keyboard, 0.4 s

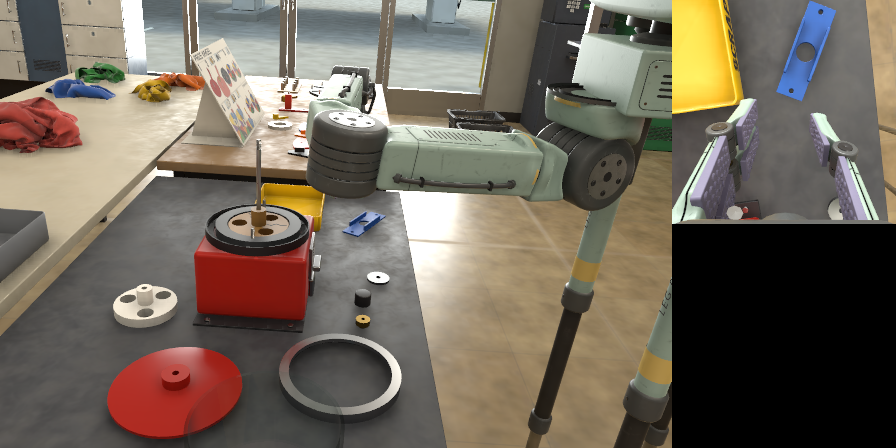R 52 428 1120, 6 95 32, 98 1 -19, 46. Base. Camera 554, 2 42 91, 100 -6 0

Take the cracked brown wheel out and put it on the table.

> a29 r43 s53 i4 q31 j1
